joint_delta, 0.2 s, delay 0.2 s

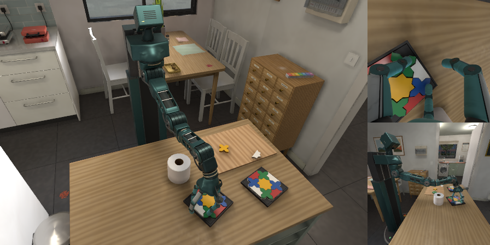R joints -5 68 39 7 -73 121, 758 1 51, 20 -43 -88, -60 -76 24, 76, tips 0 -49 153, 35 20 152, -43 25 153. Torso joints 496. Base. Camera 1186 -248 908, -72 29 -64, 35 94 3

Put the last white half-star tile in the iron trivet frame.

R462452672541367446514t500496500i512506501m496502500 B500500500
